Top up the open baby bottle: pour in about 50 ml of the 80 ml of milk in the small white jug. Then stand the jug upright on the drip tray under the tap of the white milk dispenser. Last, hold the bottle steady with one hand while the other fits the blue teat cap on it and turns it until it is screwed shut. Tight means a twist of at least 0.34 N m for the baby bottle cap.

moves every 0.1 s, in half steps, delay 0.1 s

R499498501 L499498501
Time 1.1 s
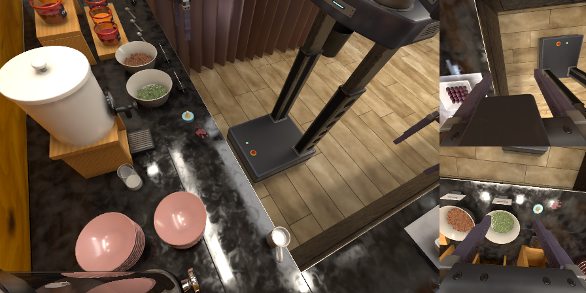C559 R480607427500600500543500409080e501544441 L632607311500600500458500591080e634544336

R496498484499500504500 L486498497494496503500
R490498459494500511500 L465496490487492510500
R483496426490500521500 L438494480476484518500
R479492400486500528500 L417486470469478525500
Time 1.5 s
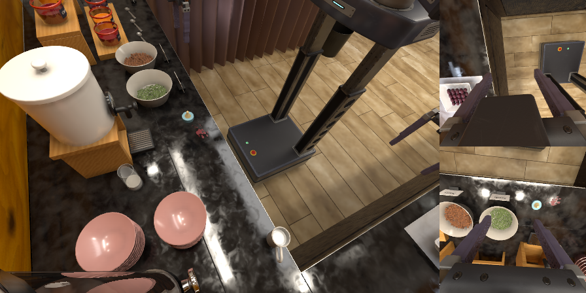C559 R479607420493600497543500409080e503545437 L625607309494599492452504588080e632545339

R474486384484500533500 L402478468466476531500
R473480377483500534500 L395466466465476535500
R472474376482500535500 L391458465462474538500
R473468377482500535500 L391448465463474540500
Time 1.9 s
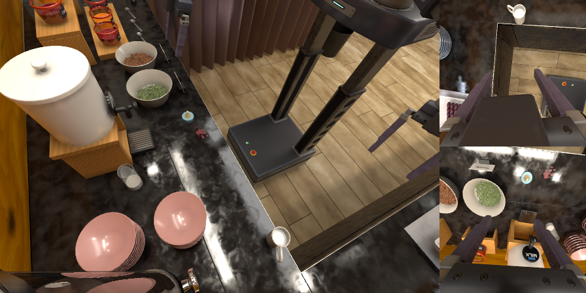C559 R473604396471595487542500409080e510544422 L605602302476591467437512576080e625544348

R473464377482500535500 L394438465466476542500
R474460378483500534500 L395430466467478544500
R474454378484500535500 L404430469469482542500
R474450381484500535500 L414432473473484538500
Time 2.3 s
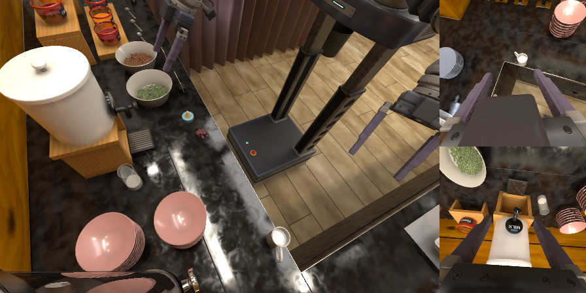C559 R468597371450583477542500409080e516544405 L585590295460572444423507563080e618544354

R476446383483500534500 L432442480479488530500
R476444385483500534500 L450454487484492524500
R476440385483498534500 L470470493490496516500
R476438388484498533500 L486484497
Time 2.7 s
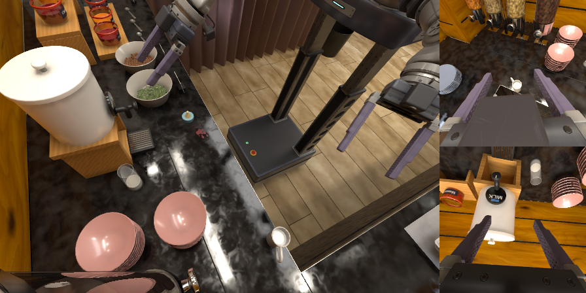C559 R463586348432567469542500409080e520544388 L575581292453558434418500558080e613544357

R479440394484500530500
R482442405486500528500
R484452428489500523500
R490462445492500517500
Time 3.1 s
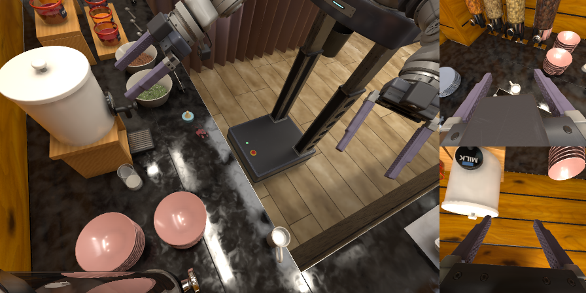C559 R460576328421550463542500409080e522544373 L574581291453557433418500558080e613544357

R492476469494500511500
R496486487
hold
hold
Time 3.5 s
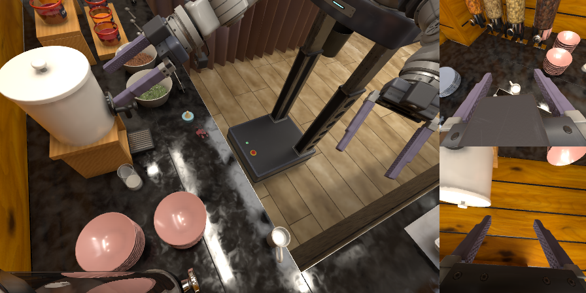C559 R459573324419545462542500409080e522544369 L574581291453557433418500558080e613544357

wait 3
R499498507 L499496504
hold
hold
L500498503
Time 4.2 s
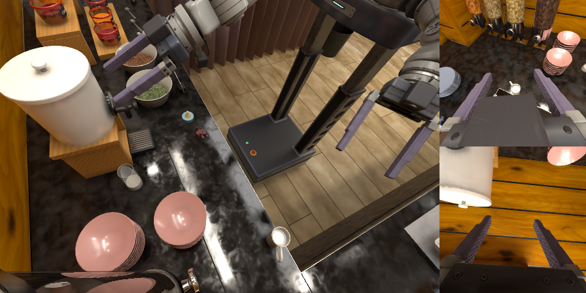C559 R459573325419545462542500409080e522544370 L574580292453557433418500558080e613544357

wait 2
R500500503 L500500503
R500504503 L500504503
R500512503e500514500 L500512503e500514500
R500520503e500522500 L500518503e500522500
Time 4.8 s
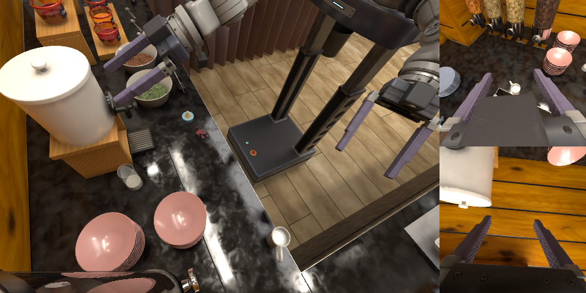C559 R459574325419545462542500409080e522546370 L574581292453557433418500558080e613546357

R500528503e500530500 L500528503e500530500
R500534503e500538500 L500534503e500538500
R499542501e500542500 L500542503e500542500
R499550501e499546499 L500548503e499546499
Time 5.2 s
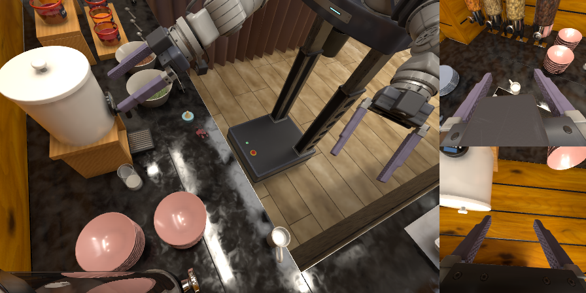C559 R459580325419545462542500409080e522553370 L574588292453557433418500558080e613553357

R500556503e496548499 L500554503e497548497
R499558504e497548500 L499558501e496548496
R499554504e497548500 L499554501e497548497
R500552503e499548499 L500552503e499548499
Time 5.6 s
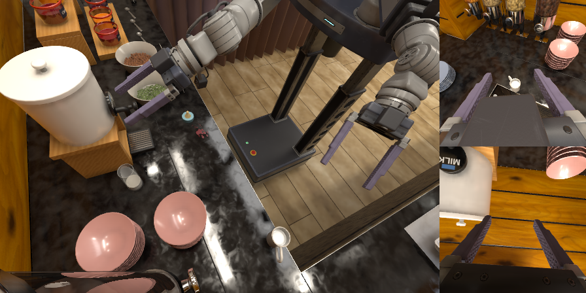C559 R459591325420546463542500409080e522563370 L574598292453559434418500558080e612563356

R500552503e500548500 L500552503e500548500
R500552503e500548500 L500550503e500548500
R500554503e499548499 L500554503e499548499
R500552503e499548499 L500552503e499548499
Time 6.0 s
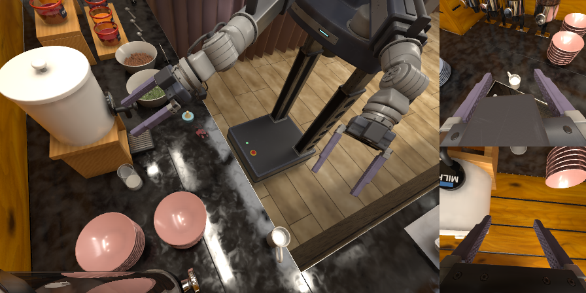C559 R459601325420546463542500409080e522573370 L574608292453559434418500558080e612573356

R500552503e499548499 L500552503e499548499
R499552501e499548499 L499552501e499548499
R499552501e499548499 L500552503e499548499
R500550503e500548500 L500550503e500548500
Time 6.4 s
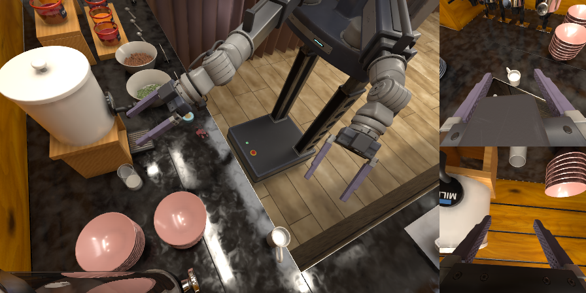C559 R459611325420547463542500409080e522583370 L574619292453559434418500558080e612583356

R500550503e500548500 L500550503e500548500
R500552503e500548500 L499552501e499548499
R500554503e499548499 L499554501e499548499
R500554503e500548500 L500554503e499548499
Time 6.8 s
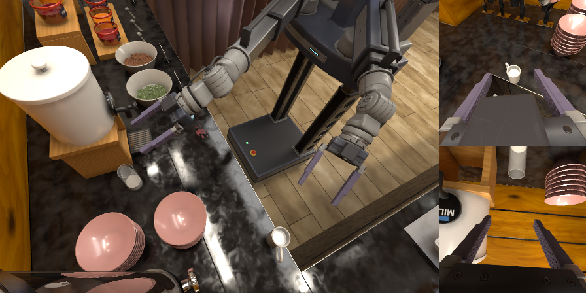C559 R459621325420546463542500409080e522593370 L574628292453559434418500558080e612593356

R500552503e500548500 L500552503e500548500
R499552501e499548499 L500552503e500548500
R499552501e499548499 L500552503e499548499
R500552503e500548500 L500552503e500548500
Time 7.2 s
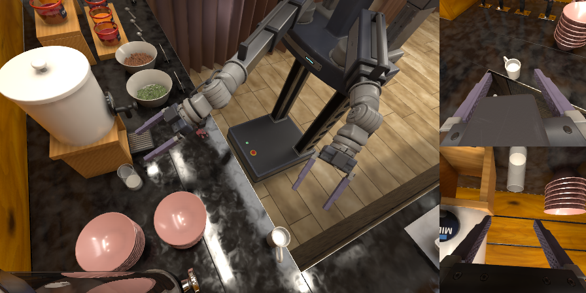C559 R459631325420547463542500409080e522603370 L574639292453559434418500558080e612603356

R500550503e501548501 L500550503e500548500
R500552503e500548500 L499552501e499548499
R500550500e500548500 L499550501e500548500
R500552503e500548500 L499552501e500548500
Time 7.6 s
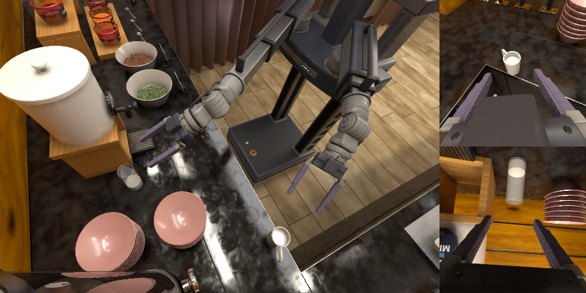C559 R459641325420547463542500409080e522613370 L574648292453559434418500558080e612613356

R500550503e500548500 L500550503e500548500
R500552503e500548500 L500552503e500548500
R499552501e499548499 L500552503e500548500
R500552503e499548499 L500552503e500548500
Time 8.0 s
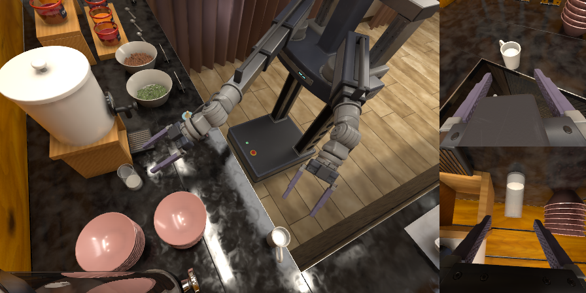C559 R459651325420546463542500409080e522623370 L574658292453559434418500558080e612623356

R500550503e500548500 L500550503e500548500
R500548503e501548501 L500548503e500548500
R500544500e503548500 L500544500e501548501
R501538501e503546500 L500538500e503546503
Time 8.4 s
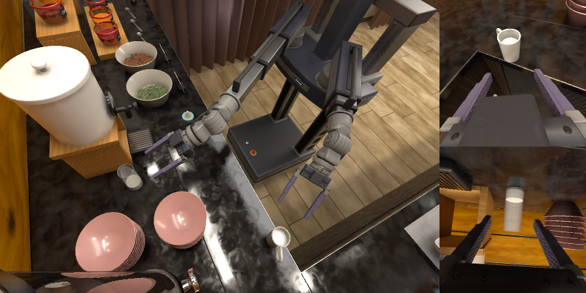C559 R459660325419546463542500409080e522633370 L574668292453558434418500558080e613633357

R501528501e501534501 L499528501e501534501
R500518503e501522501 L500518503e500522503
R499510501e500512500 L500510503e500512500
hold
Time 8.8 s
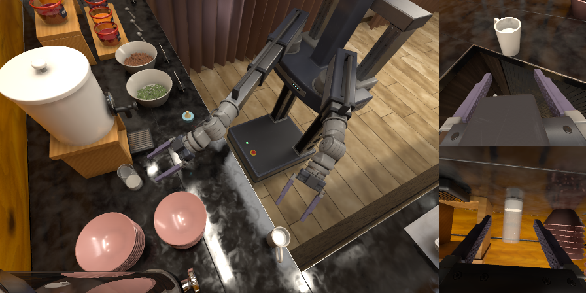C559 R459666325419545462542500409080e522638370 L574674292453557433418500558080e613638357

hold
hold
R482498493
R462498484
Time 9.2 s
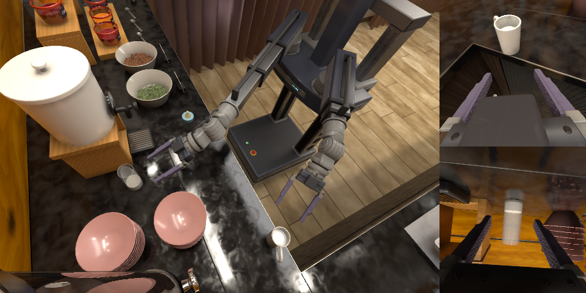C559 R458667324419545462542500409080e521638369 L574674292453557433418500558080e613638357

R442498476
R435498472
R438498472
R446498475500500500460
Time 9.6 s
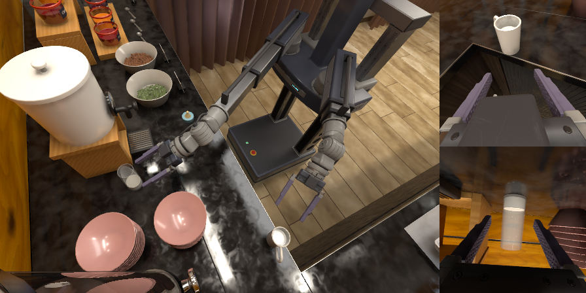C559 R446667318419545462542500409080e510638363 L574674292453557433418500558080e613638357

R458496483500500500460
R467496490499500501460
R483496494
R494498497500500500460
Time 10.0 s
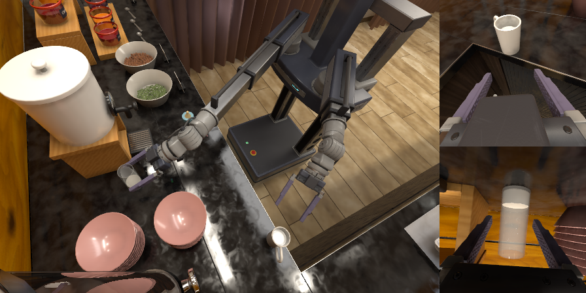C559 R439667316419545462542500409068e504638360 L574674292453557433418500558080e613638357

R500498500500500500460
R500498503500500500460
R500498503500500500460
R500498503500500500490
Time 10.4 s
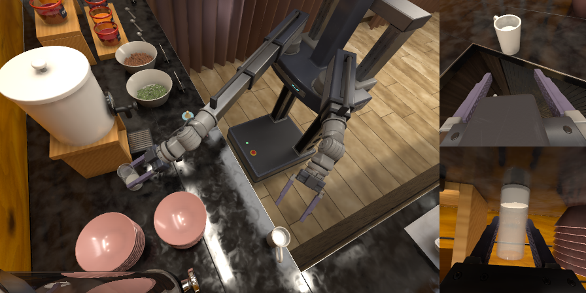C559 R439667315419545462542500409047e504638360 L574674292453557433418500558080e613638357

R500498503500500500490
R500498503500500500490
hold
hold
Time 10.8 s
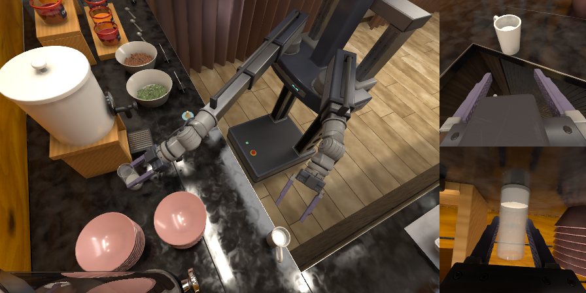C559 R439667315419545462542501409047e504638360 L574674292453557433418500558080e613638357

hold
hold
R518484507496498507500
R538474513493496510500
R565474520493494510500
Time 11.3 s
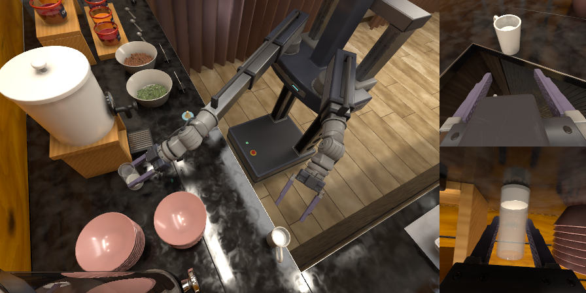C559 R443665316418542461543500410047e508638362 L574674292453557433418500558080e613638357

R583486527497492506500
R602494531500490503500
R613496534500488500500
R610498534500488500500
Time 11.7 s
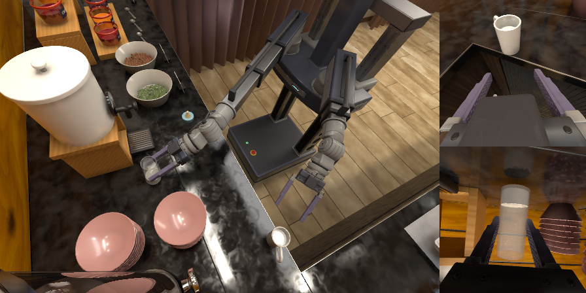C559 R461663322420539455549500413047e524638372 L574674292453557433418500558080e613638357

R603498532500490500500
R591498528500492500500
R579500523500492500500
R565504520500492497500
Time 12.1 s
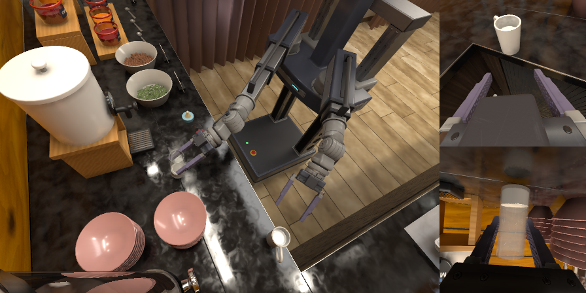C559 R480663327423539450555500416047e540638381 L574674292453557433418500558080e613638357

R552508516501494496500
R535514510504496493500
R518518504506498492533
R507514501
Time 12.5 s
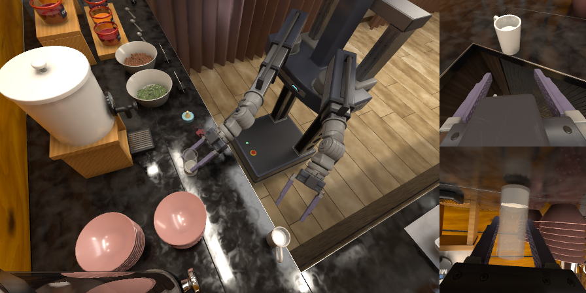C559 R488666329426544449557500418047e545638384 L574674292453557433418500558080e613638357

R501504501
hold
hold
hold
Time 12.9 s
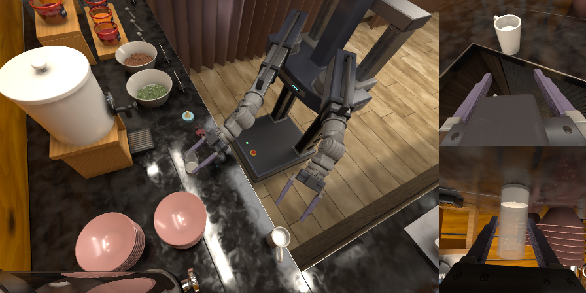C559 R488667329427545449557500418063e545638384 L574674292453557433418500558080e613638357

hold
hold
hold
hold
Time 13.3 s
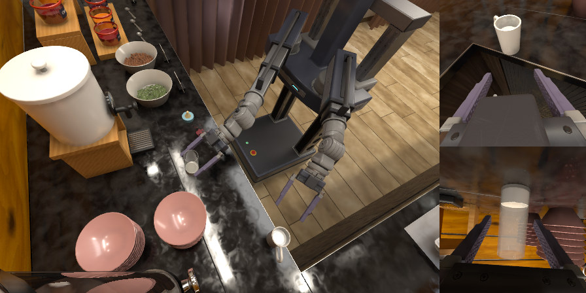C559 R488667329427545449557500418080e545638384 L574674292453557433418500558080e613638357

R521494518500500503500 L483498480
R544488535497498506500 L467498456
R569482558499496510500 L450498431
R578478572504490516500 L443496421
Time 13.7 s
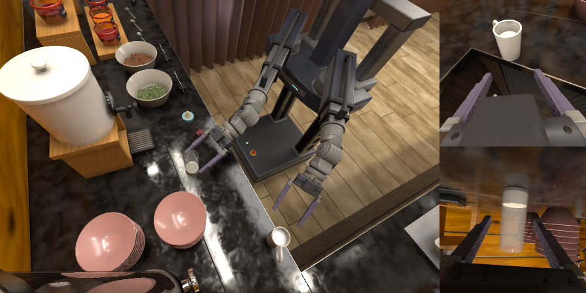C559 R496665335426542448558501419080e552638390 L569674284453557433418500558080e608638349

R562482588521476527500 L445496422
R540488596541460538500 L450496434500500500460
R514494593550454544500 L463496449500500500460
R504496586550454544500 L472496463499500499460
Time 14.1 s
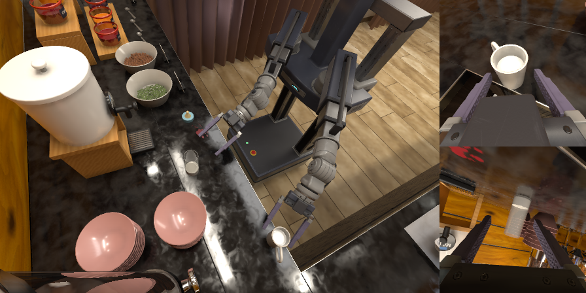C559 R505663352430539440571533438080e560638412 L559674270453557433418500558080e599638335

R497496579544458541500 L486496480
R490496578540462540500 L494498494500500500460
R480496579534466537500 L499496501500500500460
R470498578530472533500 L500496503500500500460
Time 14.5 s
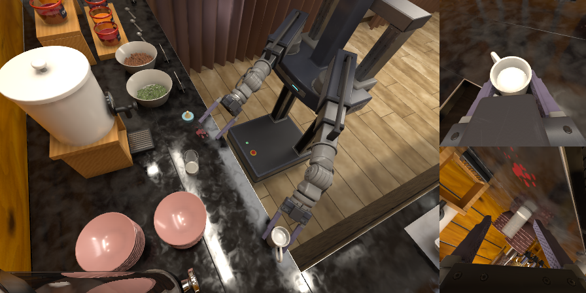C559 R504662368437538433570565470080e557638431 L557674267453557433418500558053e597638332

R463498576525476528500 L500496503500500500490
R462498572523478525500 L500498503500500500490
R460498574520478525500 L499498501500500500490
R462498572520478525500
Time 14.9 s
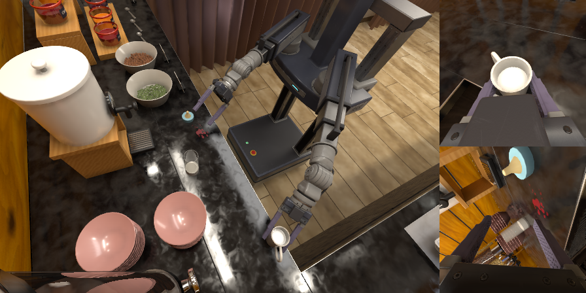C559 R496662382441538429560579492080e550638445 L557674267453557433418500558053e597638332

R460498574520478525500
R459498575520478525500
R458498579520478528500
R456498581521476530500
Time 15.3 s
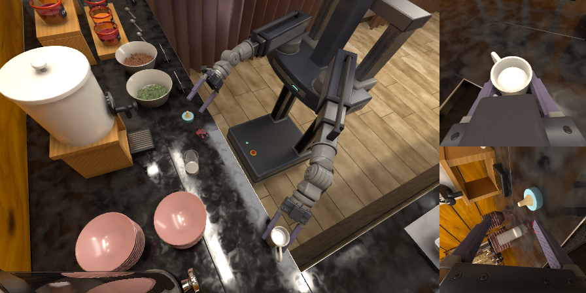C559 R488662397445538425545588511080e542638459 L557674267453557433418500558053e597638332

R460498576520478528500
R463498568517480525500
R473498552511486520500
R479498538508490514500
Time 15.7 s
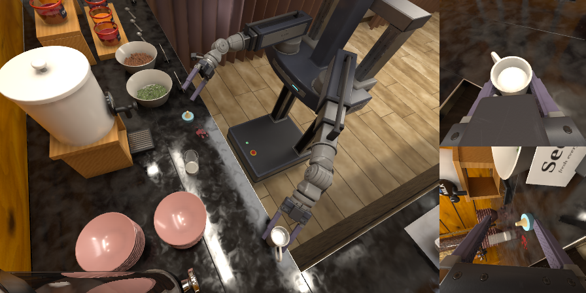C559 R481662410449538423527592527080e535638471 L557674267453557433418500558053e597638332

R489498520506494508500
R494498508
hold
hold
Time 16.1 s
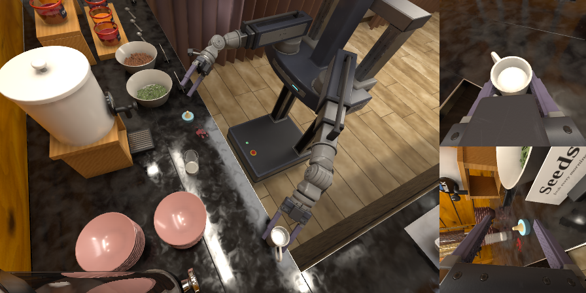C559 R480662413450537422523593530080e533638473 L557674267453557433418500558053e597638332

hold
hold
hold
R501498499
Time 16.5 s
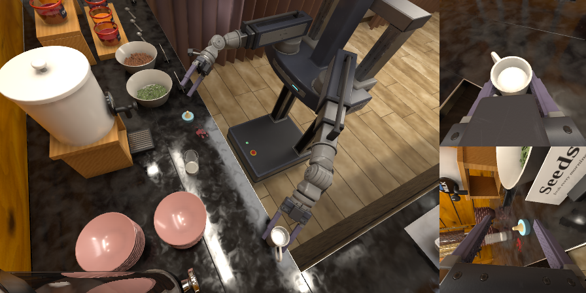C559 R480662413450538422523593530080e533638473 L557674267453557433418500558053e597638332

hold
hold
hold
L500496503
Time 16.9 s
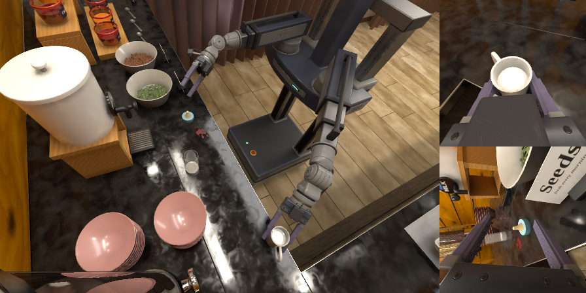C559 R480662412450538422523593530080e534638473 L557674267453557433418500558053e597638332

R499492501 L500490503
R499482501e500484500 L501480501e501484501
R500468503e500470500 L500468500e501470499
R501456501e501460501 L500456500e500460500
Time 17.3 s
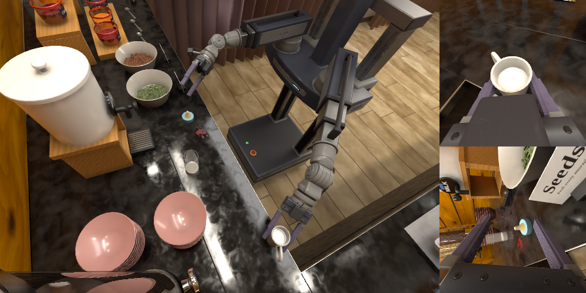C559 R480659412450538422523593530080e533635473 L557671267453557433418500558053e597635332

R501446501e501454501 L500444503e503454503
R500436500e501450501 L500434503e504450507
R499438501e500452503 L500436503e504452504
R499440501e500452503 L500438500e503452503
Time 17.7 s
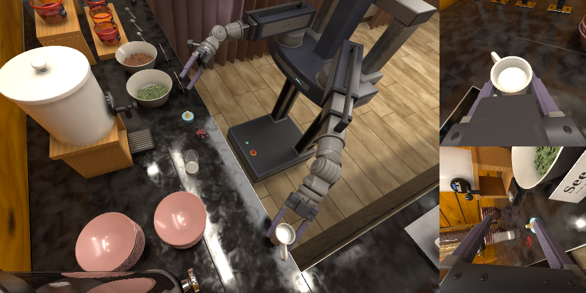C559 R480648412449536422522593529080e534626473 L557661268452556432418500558053e597626333

R500444503e501452501 L500442500e501452501
R501442501e501452501 L501440501e501452501
R501444501e501452501 L500442503e501452501
R500444500e500452500 L500444503e501452501
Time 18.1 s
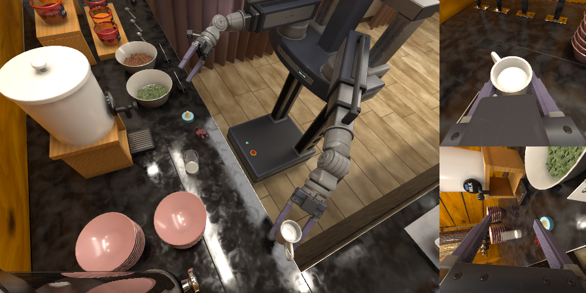C559 R480638412449536422522593528080e534616473 L557650268452556432418500558053e597616333

R499444501e500452500 L499444501e500452500
R499442501e500452500 L500442500e501452501
R500444503e500452500 L500442500e501452501
R500444503e500452500 L501442501e501452501
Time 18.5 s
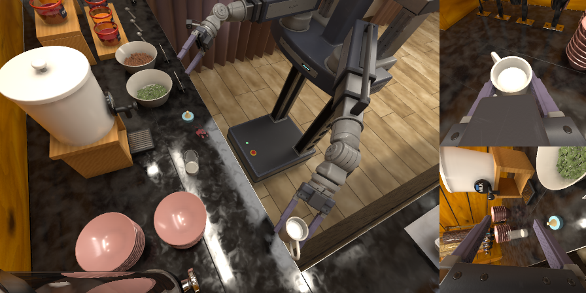C559 R480628412449536422522593528080e534605473 L557641267452556432418500558053e597605333

R501446501e500452500 L500444503e501452501
R500446500e500452500 L500444503e501452501
R500452500e499452499 L499450501e499452499
R499460501e497456497 L499460501e499456496
